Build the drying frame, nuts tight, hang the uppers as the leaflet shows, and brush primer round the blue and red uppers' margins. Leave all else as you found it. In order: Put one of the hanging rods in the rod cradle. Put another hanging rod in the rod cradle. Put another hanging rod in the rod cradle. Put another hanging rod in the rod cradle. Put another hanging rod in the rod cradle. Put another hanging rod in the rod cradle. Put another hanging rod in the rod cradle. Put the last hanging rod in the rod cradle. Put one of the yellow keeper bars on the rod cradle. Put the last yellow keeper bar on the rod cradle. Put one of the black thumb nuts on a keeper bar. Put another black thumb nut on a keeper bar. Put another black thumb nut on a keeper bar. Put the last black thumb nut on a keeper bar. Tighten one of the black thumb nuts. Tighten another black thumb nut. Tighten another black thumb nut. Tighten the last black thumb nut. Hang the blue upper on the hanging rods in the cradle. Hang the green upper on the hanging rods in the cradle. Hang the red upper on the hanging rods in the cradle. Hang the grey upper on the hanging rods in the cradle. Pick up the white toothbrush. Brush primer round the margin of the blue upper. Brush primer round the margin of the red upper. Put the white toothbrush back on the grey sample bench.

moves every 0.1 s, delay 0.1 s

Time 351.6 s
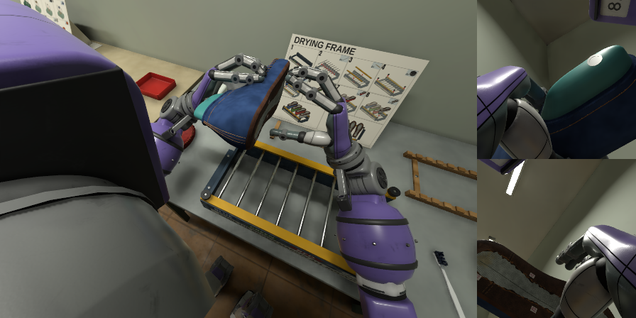C557 R520556315409497542512403519094t515492624i521600626m504602626r488603621e562600222 L508555320591501458490597480069t515494625i520410628m504409625r487407622e431600276 E540557

R485500506
R496500502
hold
hold
Rt500504501m500498500r500496500
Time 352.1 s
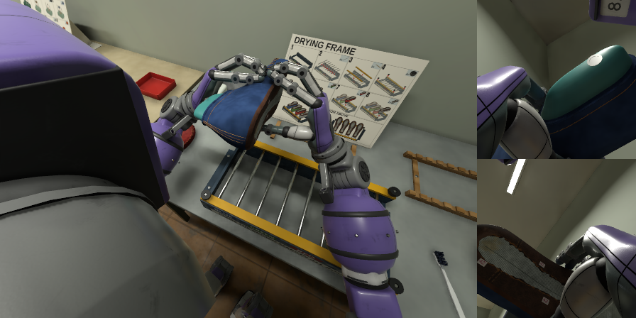C557 R515556318409497542512403519094t515492624i521600626m504602626r488603621e558600225 L508555320591501458490597480069t515494625i520410628m504409625r487407622e431600276 E540557

Rt500506500i500499499m500496499r500494500
Rm500496500r500494500
Rt500504500m500495500r500494500
Rt500504500m500494501r500494500
Rt500505500m500495500r500499501
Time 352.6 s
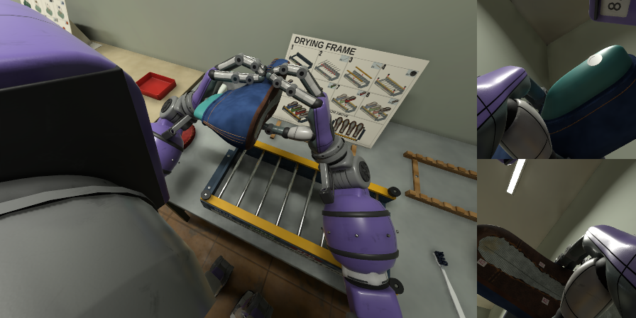C557 R515555318409497542512403519083t515498624i521596627m504597625r488597621e558600225 L508555320591501458490597480069t515494625i520410628m504409625r487407622e431600276 E540557

Ri501509498m500495500 L500499500
Rt500501500m500500499r500499501
Rt500515501i500499501m500496500r500497500
Rt501532499i499486503m500491500r500496500
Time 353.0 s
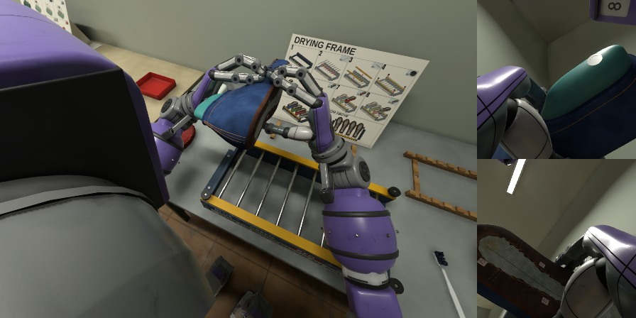C557 R515555318409497542512403519081t515500624i521600626m504593625r488596622e558600225 L508555320591501458490597480069t516494625i520410628m504409625r487407622e431600276 E540557

Rt502544494i499477503m500486499r500494500
Rt502541494r500492501
Rt502541493i500483501m501484498r500491501
hold
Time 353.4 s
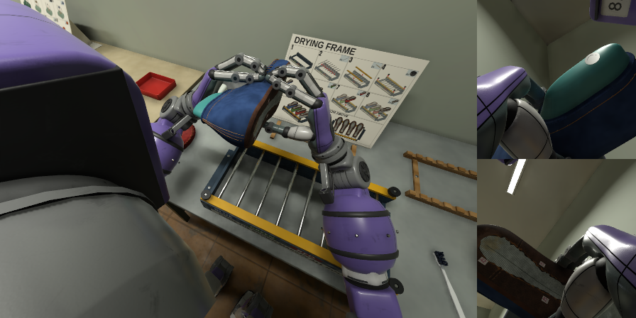C557 R515556318409497542512403519074t516504625i521593628m504593625r488596621e558600225 L508555320591501458490597480069t516494625i520410628m504409625r487407622e431600276 E540557

hold
Ri499485501m500487499 L500500499t500477498i500506501m500506500r501503500
Lt501500500i500499500m500501500r500501500
Lt500501500m500499500r500499500
Lt500501500i500498500m500498500r500498500
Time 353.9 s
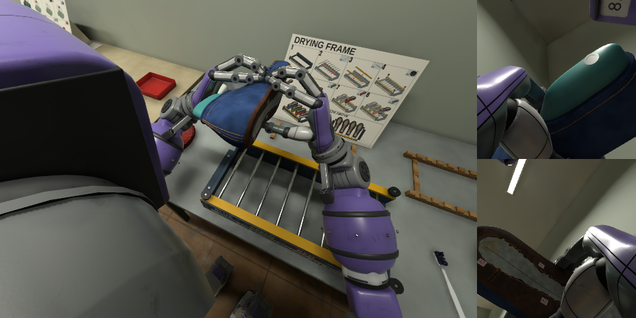C557 R515556318409497542512403519074t516502625i520591628m504591625r487594622e558600225 L508555320591501458490597480072t516496625i520410628m503409626r487407622e431600276 E540557

Lt501500500m500497500r500496500
Rt501544493i500487501r501494500 Lt501500500m500496500r500496500
Lt501507500i501493499m500492500r500492500
L500500500t500513499i501489498m500492500r500492500
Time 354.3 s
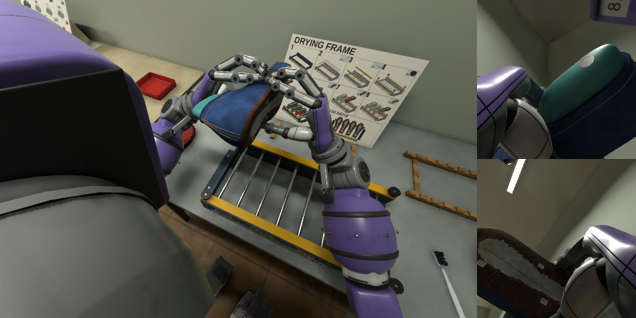C557 R515556318409497542512403519074t516502625i520591628m503591626r487594622e558600225 L508555320591501458490597480077t516500624i520409628m503405626r487403622e431600276 E540557

Lt500510499i501488497m500495500r500496500
Lt499503500i500492498r500501500
Lt499497501i500495499
Li500497499
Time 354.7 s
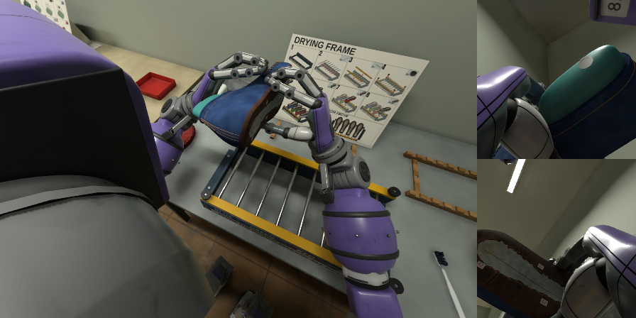C557 R515556318409497542512403519074t515501625i521591628m503591626r488594622e558600225 L508555320591501458490597480096t516510624i521397625m503399626r487398622e431600276 E540557

L493500503e503501499
L480500509e504502500
L468499516501500501500e499499505
L460499522502500502500i500502501e498497512
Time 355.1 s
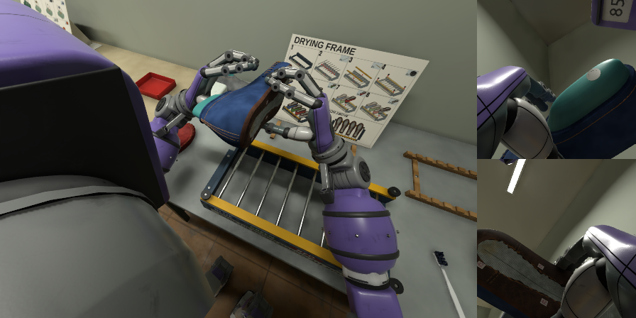C557 R515556318409497542512403519074t515501625i521591628m503591626r488594622e558600225 L502555323591501458490597480095t515507624i521395624m503399626r487399622e432600276 E540557

L463498525504500506500i500503501e493492521
L476498526508500510500i500504501e486485531
R499501500499500497500e508497500 L489496524511501513500i500503501
R499504501497499492500e518493501 L497497522511501515500i500502500
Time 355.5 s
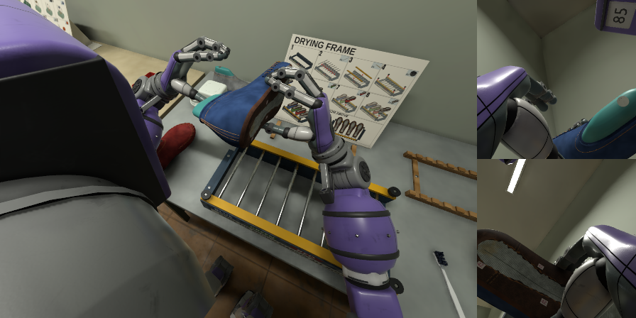C557 R515556318409498542511403520074t515501625i521591628m503591626r488594622e558600225 L489555334590514459479597489093t515507625i521398625m503399626r487399622e429597284 E540557

R499508503495498488500e525489503 L501497520511500515500
R498509503494498485500e529485505 L502497519511500514500
R498510503494498484500e530482506 L502498519511500514500
R498511504494497483500 L502497520511500514500
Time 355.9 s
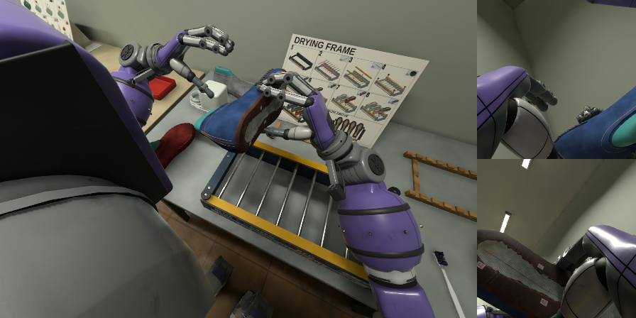C557 R514561319410519539492404527074t515501625i521590628m503591626r488594622e568596226 L489555342584540462459591504092t515507625i521400625m503399626r487399622e423588299 E540557

R498511504494497483500 L503497519511500514500
R498511504494498483500 L503497519511500514500
R498510503494498483500 L502498517511500513500
R498511504493498483500 L501498516510500512500
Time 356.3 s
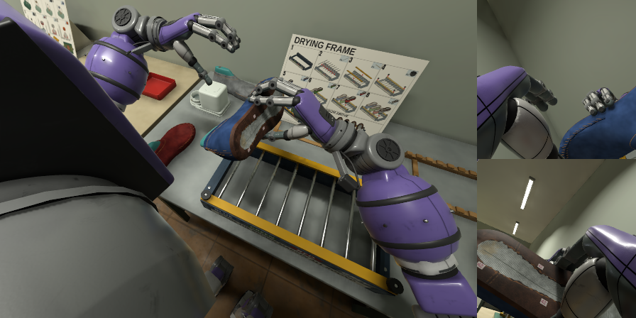C557 R513567320417545532466413535074t515501625i521590628m503591626r488594622e580587230 L490555351573562470441579519092t515507625i521400625m503399626r487399622e420577310 E540557

R497510504494498483500t501545493i500489501m501489499 L501499511506499508500
R497511504494498483500e519470516 L500499505503499504500
R497510504494497483500
R497511504493497483500
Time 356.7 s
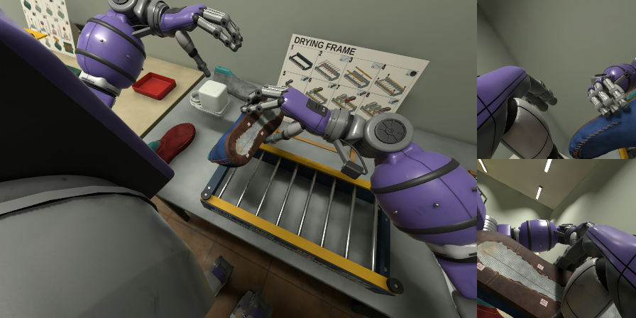C557 R512573322430568524444428541074t515502625i521591628m504591626r488594622e588575236 L490555355566571476433570524092t515507625i521400625m503399626r487399622e419570316 E540557

R496511504494498483500
R496511504494498483500
R496511504494498483500
R496511504493498483500
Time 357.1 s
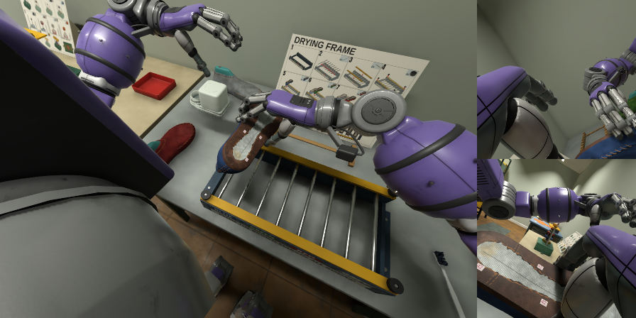C557 R511580323449585514427449545074t514502625i521591628m504591626r488594622e591563244 L490555355566571476433571524092t515507625i521400625m503399626r487399622e419570316 E540557

R496511504493497483500
R496511505494497483500e491472523
R496512505494498483500t503545493i499489501r500493500
R496512504494498483500
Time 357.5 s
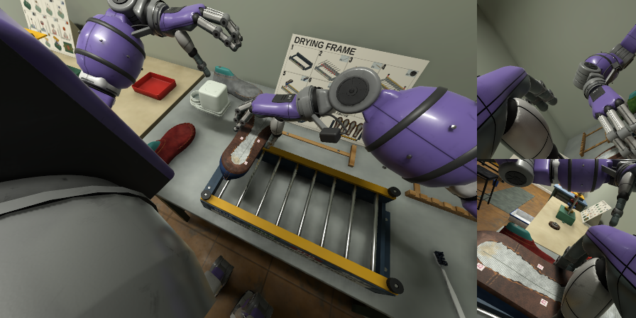C557 R510586325473596503415475546074t514502625i521591628m504591626r488594622e589552254 L490555355566571476434571524092t515507625i521400625m503399626r487399622e419570316 E540557

R496511503494498484500
R496509504495498486500
R497506503497498490500
R499501501499499495500
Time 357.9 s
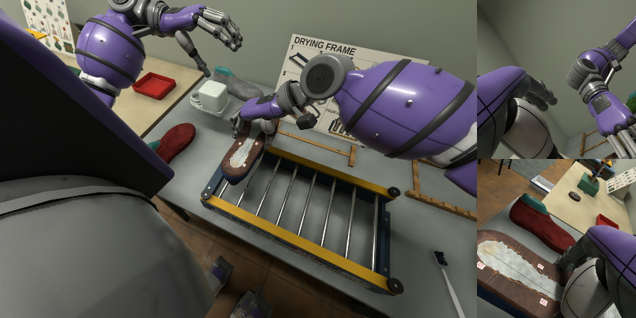C557 R510592326495600494410498544074t515502625i520591628m504591626r487594621e582544263 L490555355566571476433571524092t515507625i521400625m503399626r487399622e419570316 E540557

hold
hold
hold
hold
hold
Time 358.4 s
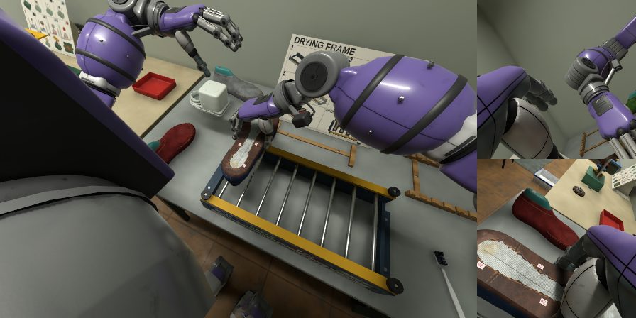C557 R510592327497600494410500544074t515502625i520591628m504591626r487594621e580542264 L490555355566571476434571524092t515507625i521400625m503399626r487399622e419570316 E540557

R499497500
hold
hold
hold
R501503501497498504500
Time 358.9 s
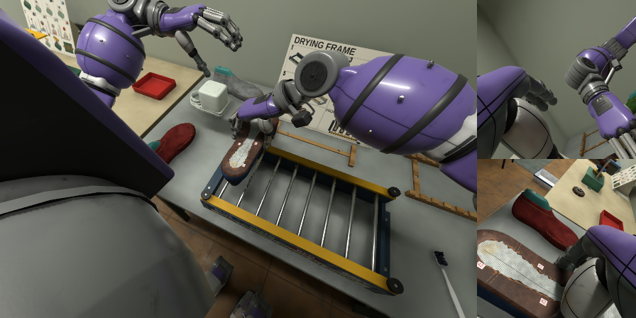C557 R509592327497600494410500544074t515502625i520591628m504591626r487594621e580542264 L490555355566571476434571524092t515507625i521400625m503399626r487399622e419570316 E540557

R501510501495497506500
R501521501496498505500
R500526501499499503500
R500526500e496513499
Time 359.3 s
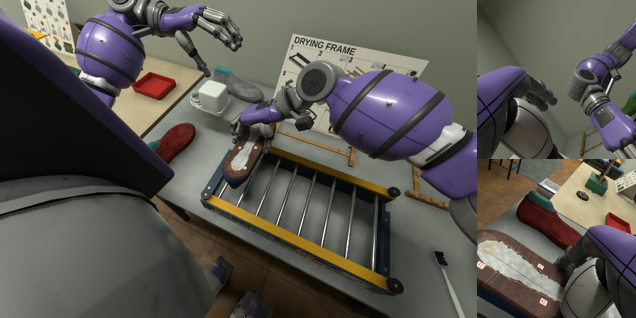C557 R510598327491599489409497542074t515502625i520591628m504591626r487594621e578548264 L490555355566571476434571524092t515507625i521400625m503399626r487399622e419570316 E540557

R500522500
R500516500
R500511500
hold
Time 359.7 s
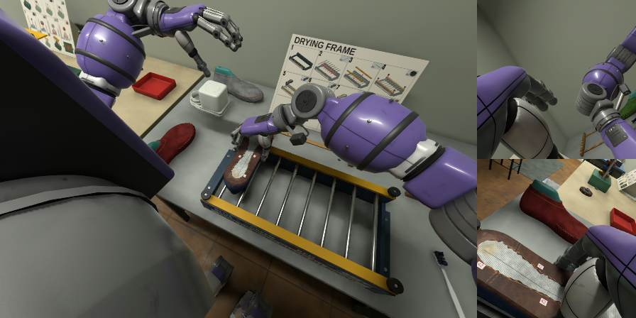C557 R510608327490599489409496541074t515502625i520591628m504591626r487594621e577553263 L490555355566571476434571524092t515507625i521400625m503399626r487399622e419570316 E540557

R500500499
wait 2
Rt500534497i500492501m500491500r501494500
Rt500512500i500497500m500497500r500498500
Rt500499500i500501500m500501500r500501500
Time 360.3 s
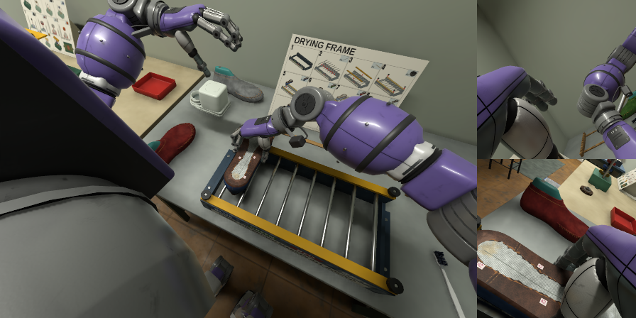C557 R510609327490599489409496541074t515502625i521591628m503591626r488594621e577554263 L490555355566571476434571524092t515507625i521400625m503399626r487399622e419570316 E540557

Rt500499500i500502500m500501500r500501500
R500498500t500499501m500502500r500502500
Rt500499501m500503500r500503500
Rt500495500i500503499m500507500r500507500
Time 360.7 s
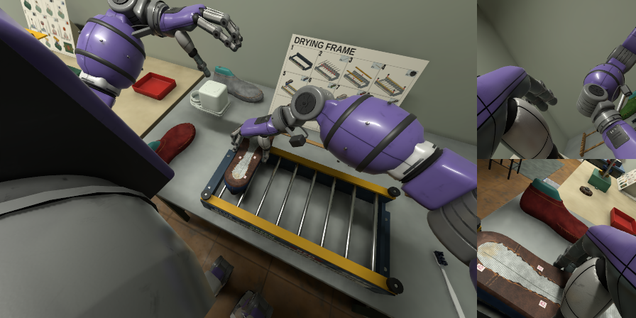C557 R510608327490599489409496541079t515498625i521592628m503593626r487596621e577554263 L490555355566571476434571524092t515507625i521400625m503399626r487399622e419570316 E540557

Rt500493499i500508498m501508500
Ri500511497
Rt500498499i501512497
R500499500i501507498m500501499
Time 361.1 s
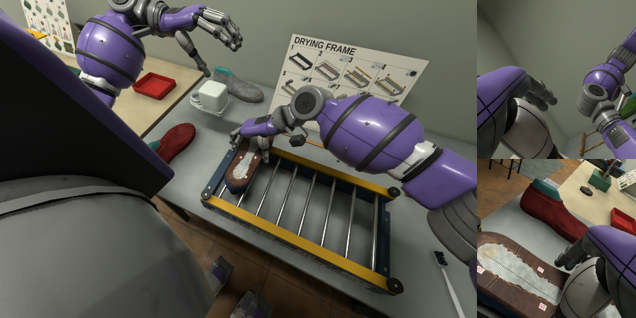C557 R509608327490599489409496541093t515492624i520598627m504601626r487602621e577554263 L490555355566571476434571524092t515507625i521400625m503399626r487399622e419570316 E540557

R500491500
R500480500i500499500
R501471500
R500467500
